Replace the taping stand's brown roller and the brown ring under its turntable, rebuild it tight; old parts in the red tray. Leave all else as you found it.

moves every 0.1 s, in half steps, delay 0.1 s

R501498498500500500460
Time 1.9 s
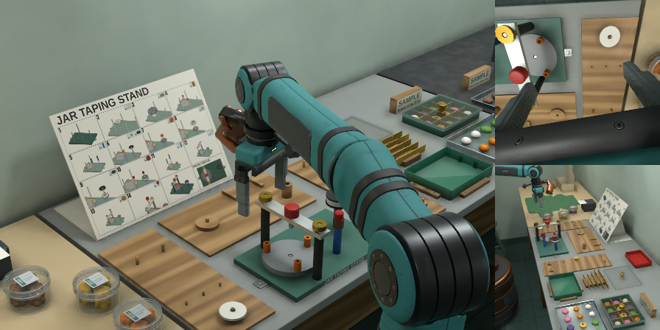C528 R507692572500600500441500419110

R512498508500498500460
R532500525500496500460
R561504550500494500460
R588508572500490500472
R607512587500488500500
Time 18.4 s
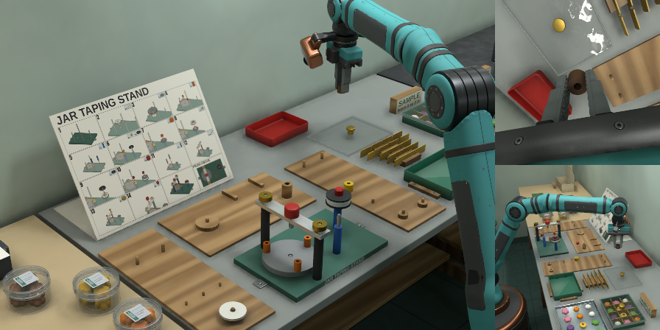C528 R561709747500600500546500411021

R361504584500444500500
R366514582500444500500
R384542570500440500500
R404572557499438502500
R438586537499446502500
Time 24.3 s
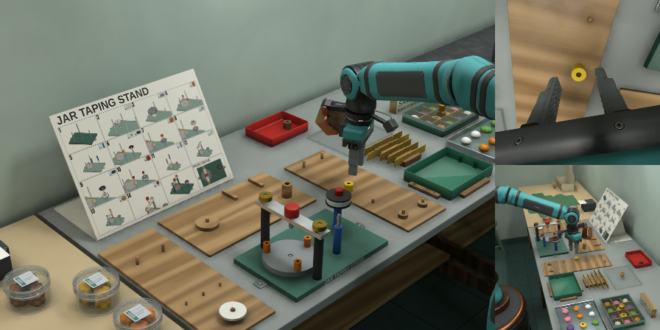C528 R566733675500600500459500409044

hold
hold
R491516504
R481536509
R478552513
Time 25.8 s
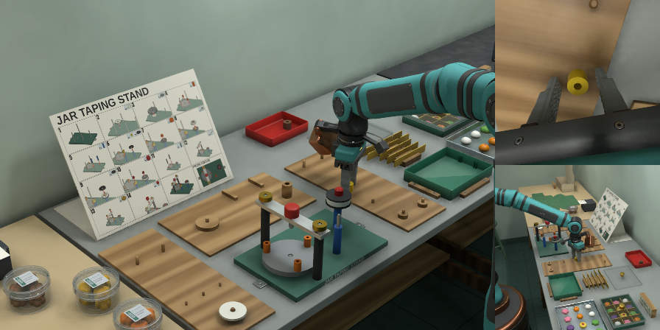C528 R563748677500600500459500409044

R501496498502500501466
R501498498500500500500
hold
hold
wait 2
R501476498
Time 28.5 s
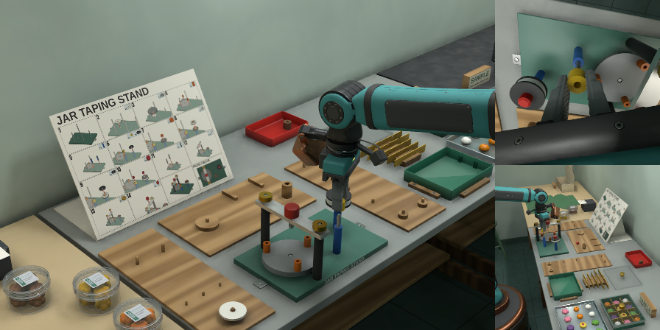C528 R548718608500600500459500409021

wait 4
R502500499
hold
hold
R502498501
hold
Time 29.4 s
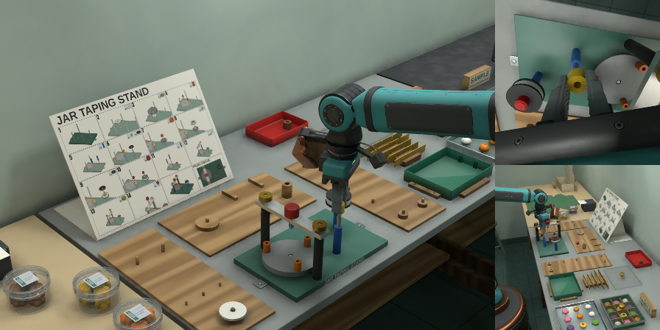C528 R548719607500600500459500409021

hold
R502510501
R503524503
R503534503
R502538501
R502538499
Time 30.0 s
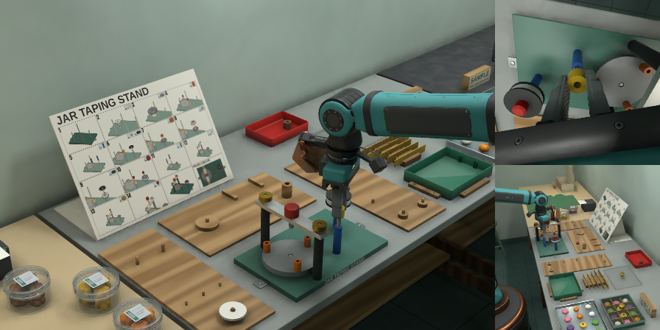C528 R548722608500600500459500409021

R502538499
R500526500
R500514500
hold
hold
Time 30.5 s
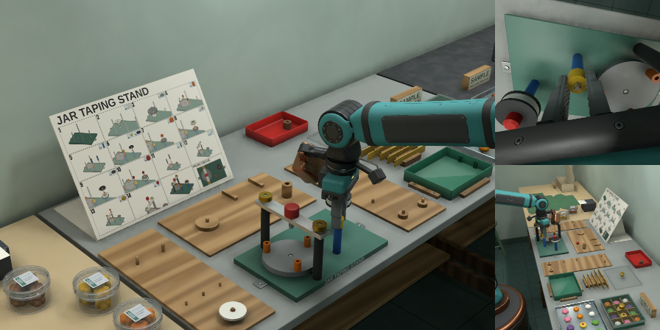C528 R548728608500600500459500409021

hold
R502498499500500500521
hold
hold
hold
hold
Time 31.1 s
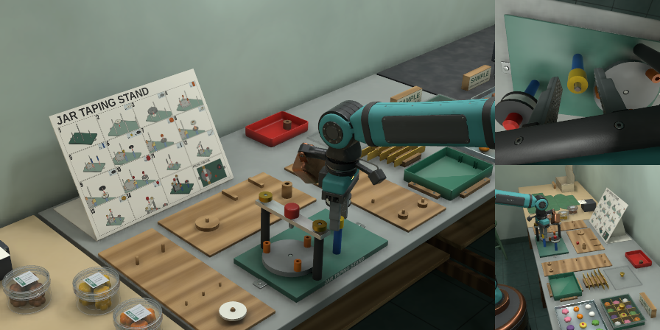C528 R548728608500600500459500409042

hold
R501470498
R497442503
R479428530
R456434563
R433456596
R416476618
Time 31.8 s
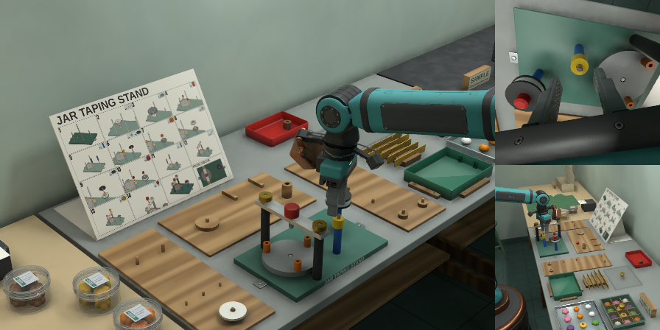C528 R546719611500600500459500409042

R411490629
R408498633
R408506633
R412520627
R426552606
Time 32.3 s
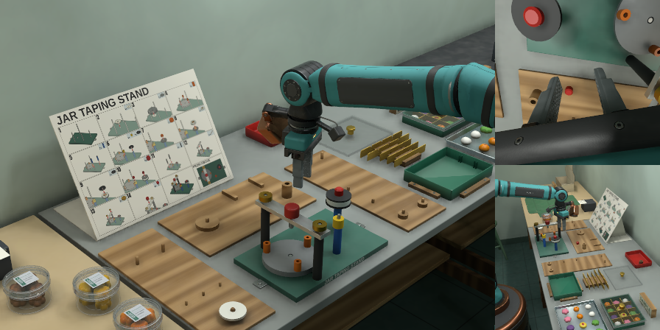C528 R530717633500600500458500409042

R446584578
R469594545
R487584519
R496554505
R500528500
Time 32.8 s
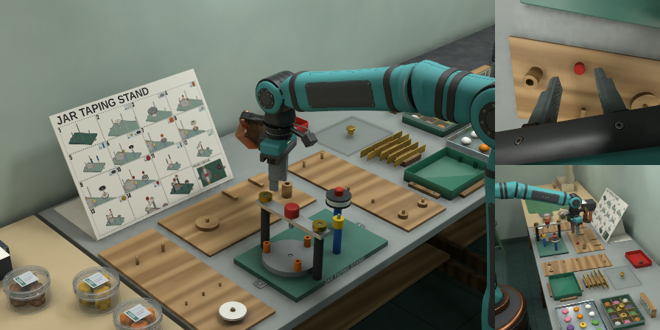C528 R517731651501600500459500409042

R501510498
hold
hold
hold
R491518502
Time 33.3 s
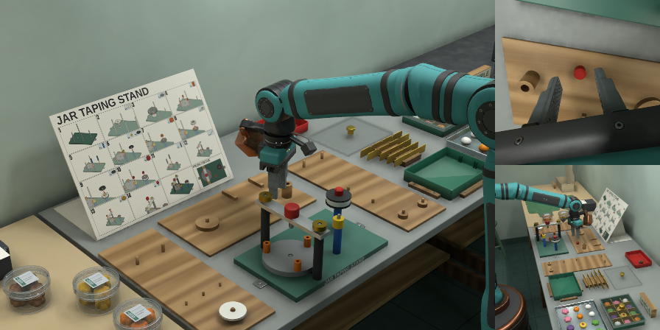C528 R517735651500600500459500409042

R484536506
R479554507
R481558507
R489554503
R495546503
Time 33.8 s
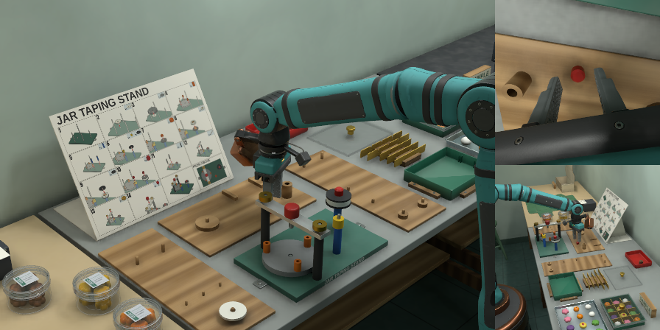C528 R514743652500600500459500409042

R500532500
hold
R501506498
hold
R501500498499498502460
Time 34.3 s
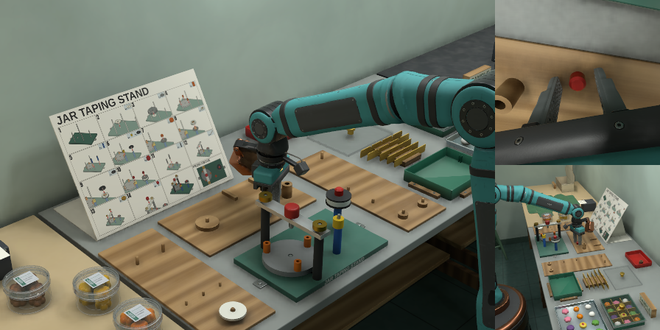C528 R514748652500600500459500409042

R501498498499498502460
R501498498500500500466
hold
hold
hold
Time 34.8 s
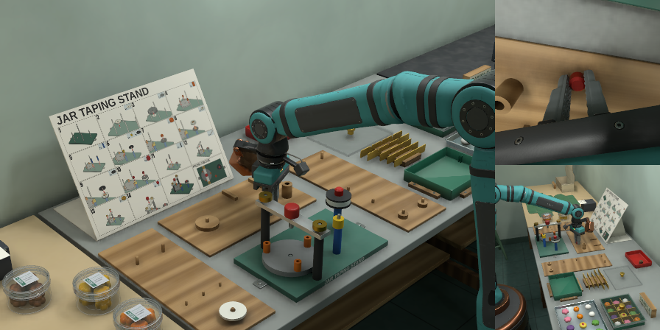C528 R514748652500600500459500409019

R502466501
R502430499
R506386493
R513360481
R532354457
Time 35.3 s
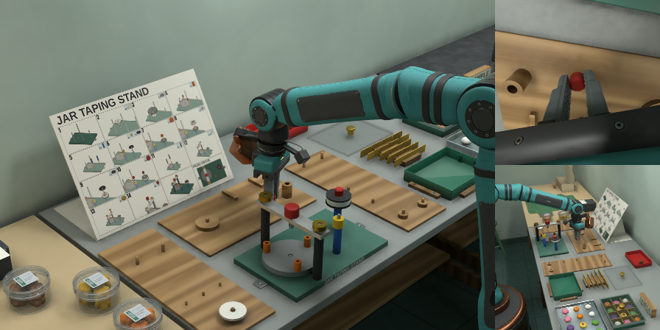C528 R514738652500600500459500409019

R555368428
R577400399
R593436378
R603468366
R606486361
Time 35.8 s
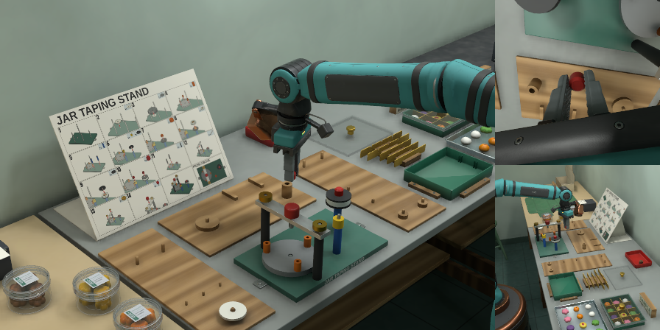C528 R526717636500600500459500409019

R606494363
R602500370
R583510394
R558520423
R532520457
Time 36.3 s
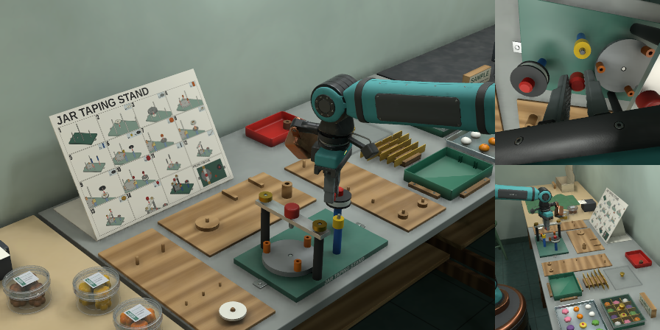C528 R544716613500600501459500409019

R516514479
hold
hold
hold
hold
R502508499
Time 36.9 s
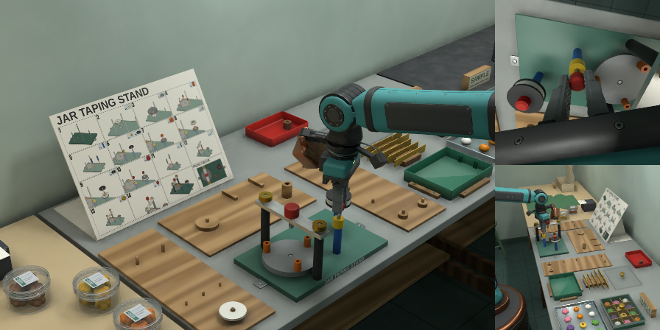C528 R548719608500600500459500409019

R502516499
R502524499
R501524498
R501526498
R501526498
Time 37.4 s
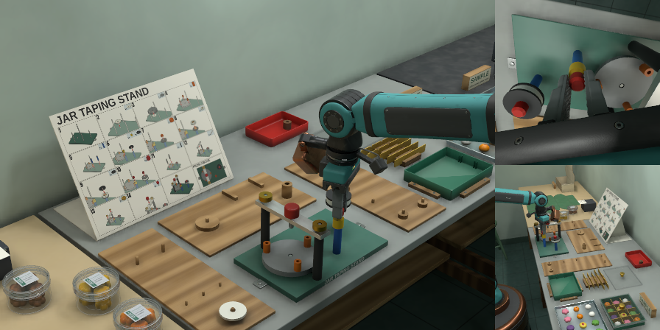C528 R549723608500600500459500409019

R502526499
R502524499
hold
R502524499500500500500
hold
hold
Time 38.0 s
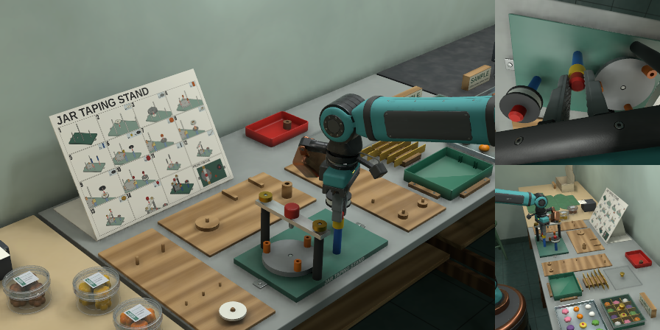C528 R548725608500600500459500409019

hold
R502516499
R502508499
R502500499
R502494499
R502492499
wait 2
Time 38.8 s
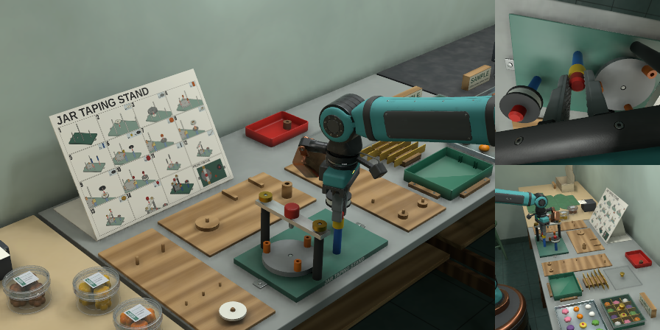C528 R548725608500600500459500409019

hold
R502498499
hold
hold
hold
R502498499500500500500
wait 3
R502498499500500500527
hold
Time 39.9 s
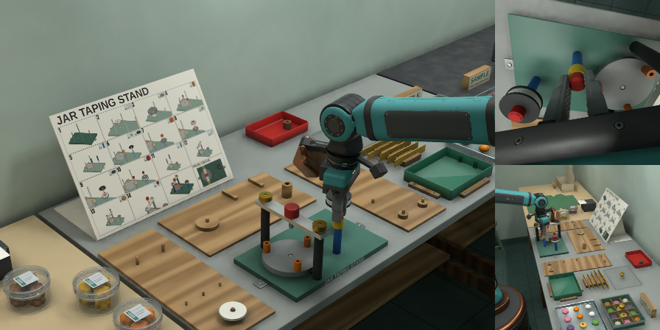C528 R548725608499600500459500409019

hold
R500498500
hold
hold
hold
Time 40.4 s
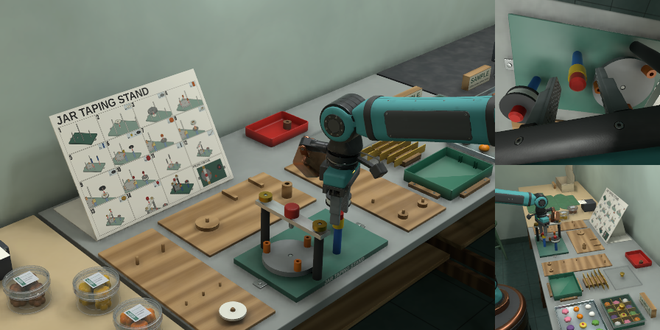C528 R548725608499600500459500409046

R502494499500504500500
R502476499500532500500
R502452499500564500500
R501432496500596500500
R500424494500618500500
R493430486501628498500
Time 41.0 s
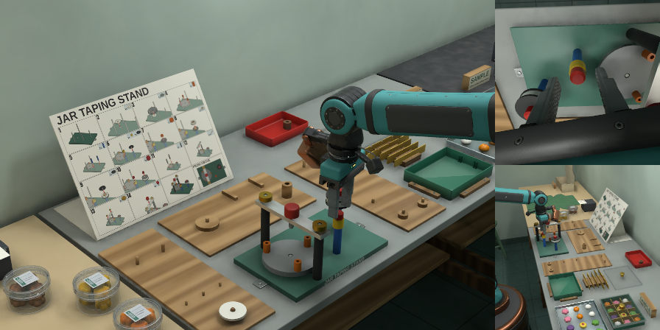C528 R549719608499600500436500423046

R486444474501634498500
R479462457500632500500
R472478445500632500500
R466488435500630500500
R463496432500630500500
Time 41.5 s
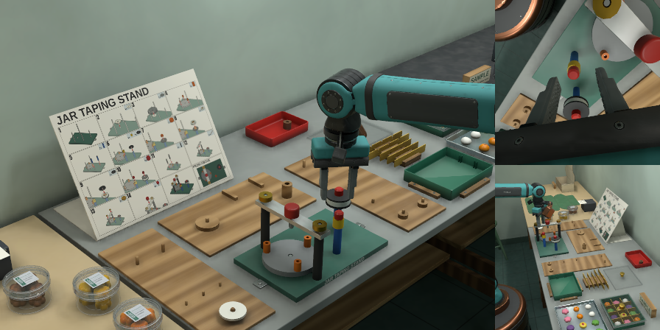C528 R546709602500600501400500500046

R463498430500630500500
R463500430500630500500
R467510437498630501500
R472524449498632501500
R482536466498622501500
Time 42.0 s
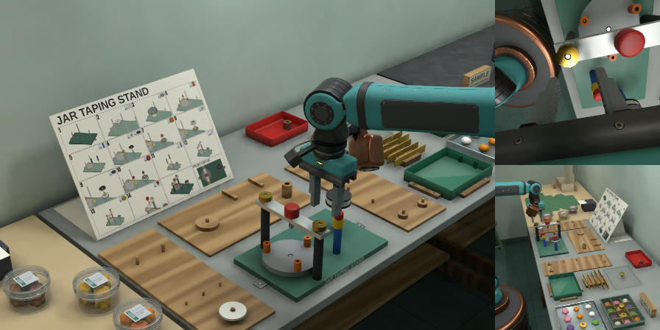C528 R538709589501600501437500577046

R491542479500606500500
R498536491500574500500
R501522496500544500500
hold
hold
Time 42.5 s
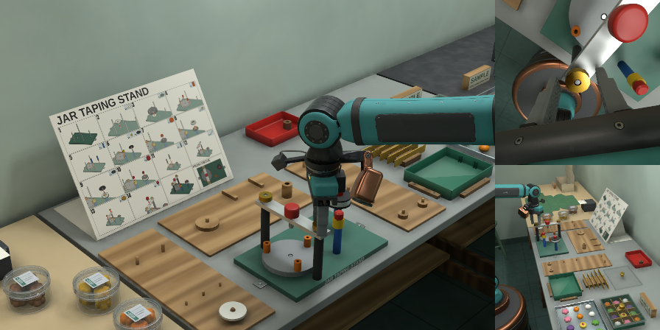C528 R536716584501600500497500600046

hold
hold
hold
R501500498500498500460
R500500500500500500460
R500500500500500500460
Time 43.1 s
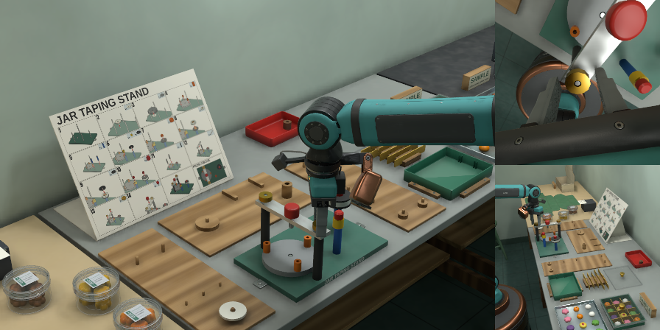C528 R536716584501600500500500600033

R501498498500500500471
R501498498500492500500
R501498498499454502500
R501498498499408502500
R501498498500370500500
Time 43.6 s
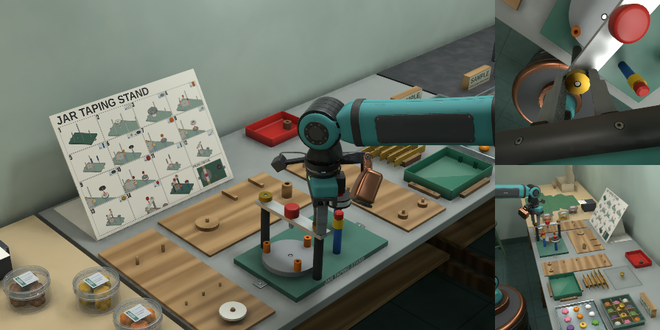C528 R536716585501600500489500599029

R501498498500354500500
R501498498500348500500
R501498498500348500500
R501498498500346500500
R501498498500346500500
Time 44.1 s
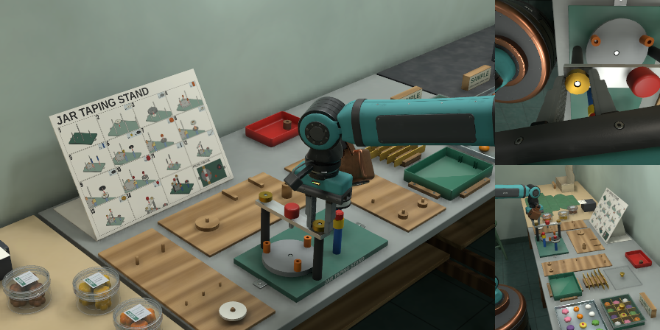C528 R536716585500600501416500555029

R501498498500348500500
R501498498500350500500
R501498498500352500500
R501498498500352500500
R502498499500352500500
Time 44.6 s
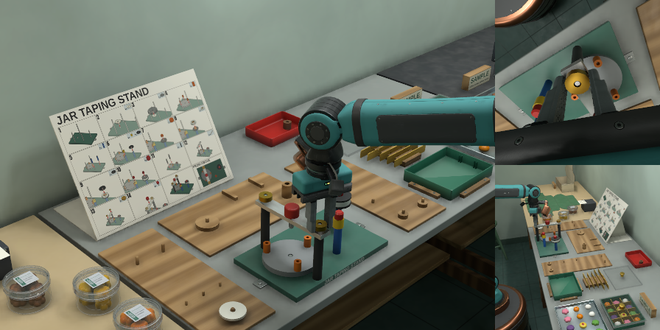C528 R536716585500600500410500457029

R502498499500352500500
R502498499500354500500
R502498499500354500500
R502498499500354500500
R502498499500352500500
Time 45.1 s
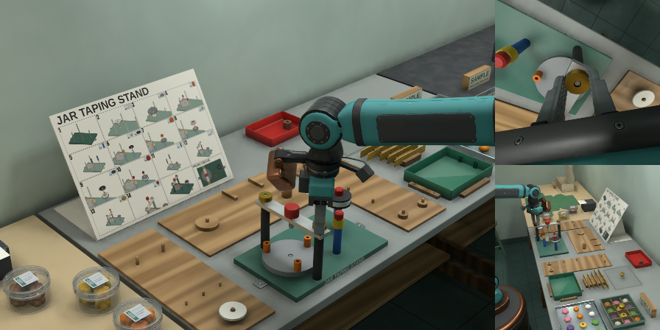C528 R536716585499600500497500400029

R502498499500352500500
R502498499500350500500
R502498499500348500500
R502498499500346500500
R502498499500346500500
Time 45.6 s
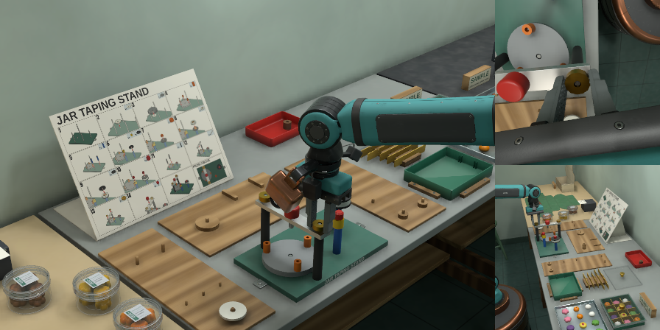C528 R536716584500600499584500445029

R502498499500346500500
R502498499500346500500
R502498499500346500500
R502498499500370500500
R502498499500416500500
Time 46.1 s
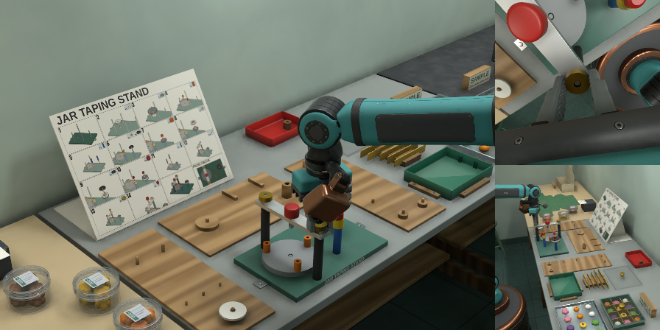C528 R536716584500600500594500535029

R501498498500458500500
hold
hold
hold
hold
R502498499500500500510
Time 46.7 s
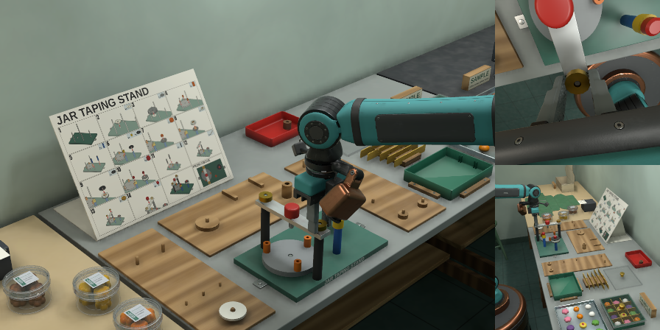C528 R536716584501600500574500567029

R502498499500500500508
hold
hold
R500498500500524500500
R500498500500570500500
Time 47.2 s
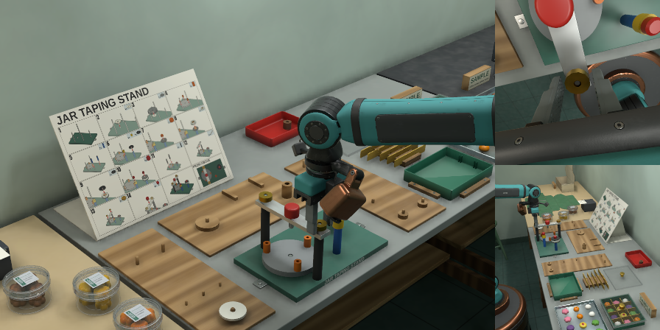C528 R536716584501600500574500567037

R500498500500612500500
R502498499500638500500
R502498499500648500500
R502498499502652501500
R502498499502654501500
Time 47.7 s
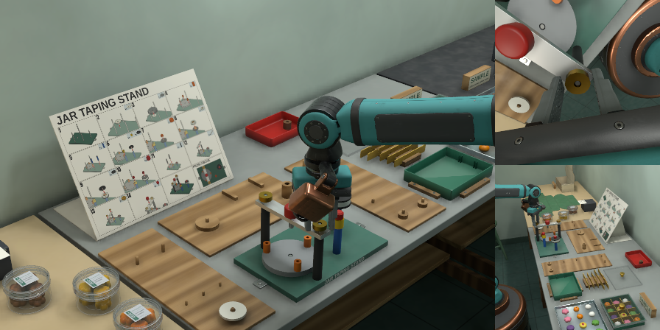C528 R536716584501600499600499496037

R502498499501654502500
R501498498499654502500
R500498500499652502500
R500498500500650500500
R502498501500648500500
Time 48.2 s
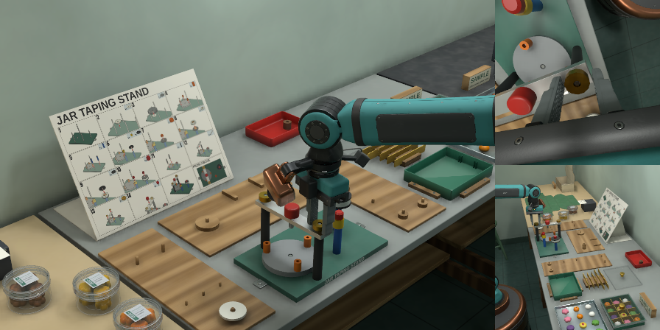C528 R536716584500600499547500412037

R502498499502646501500
R502498499502646501500
R502498499500646500500
R500498500500646500500
R502498501500646500500
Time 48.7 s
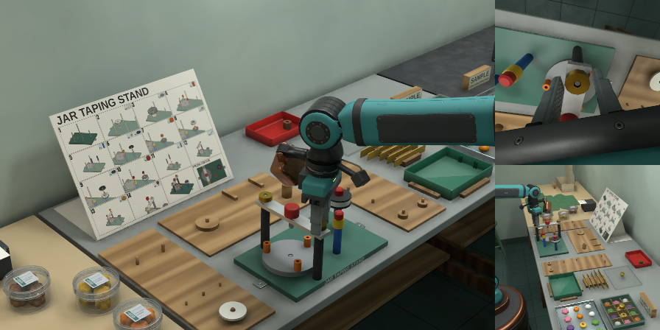C528 R536716584500600500451500413037

R501498498500646500500
R502498499500648500500
R502498499500650500500
R502498499500652500500
R501498498501652498500
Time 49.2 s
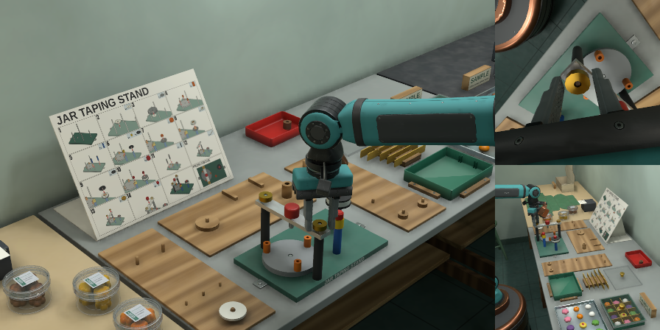C528 R536716585500600500400500494037

R501498498501654498500
R500498500500654500500
R502498501500654500500
R502498499500654500500
R502498499500646500500
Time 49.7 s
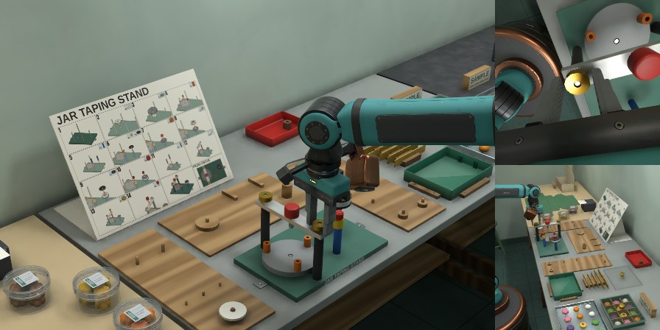C528 R536716585500600500437500577037

R501498498500608500500
hold
hold
R502498501500508500463
hold
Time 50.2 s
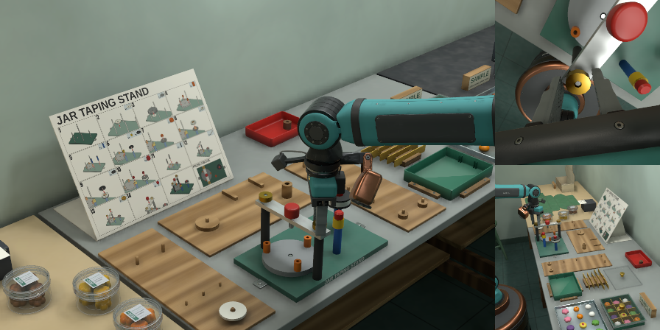C528 R536716584501600500499500600036

hold
hold
R502498499500492500500
R502498499500454500500
R502498499500408500500
R502498499500372500500
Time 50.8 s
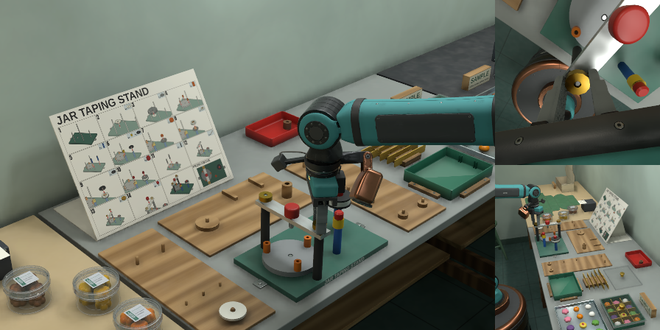C528 R536716585500600500488500599029

R502498499500354500500
R502498499500350500500
R502498499500346500500
R502498501500346500500
R502498501500346500500
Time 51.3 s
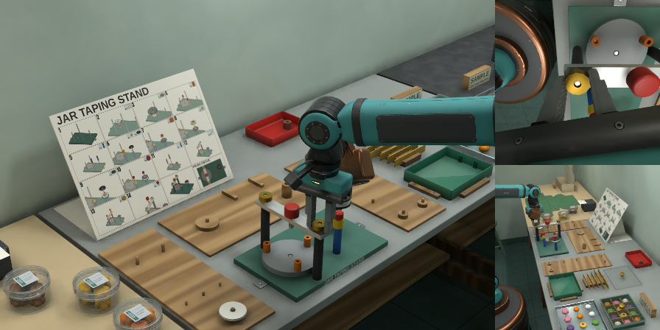C528 R536716584500600501411500546029

R502498501500348500500
R502498501500350500500
R502498501500352500500
R500498500500354500500
R500498500500354500500
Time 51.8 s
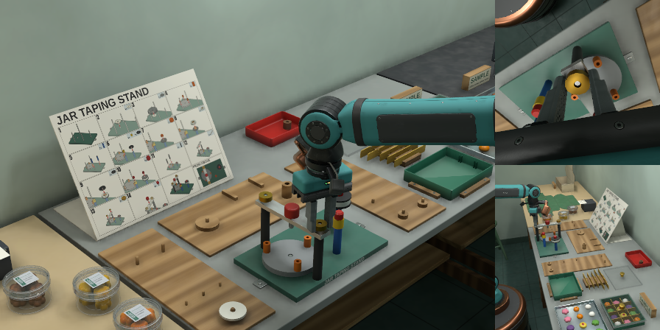C528 R536716584500600500415500448029

R500498500500354500500
R500498500502352501500
R500498500502352501500
R501498498502352501500
R501498498500354500500
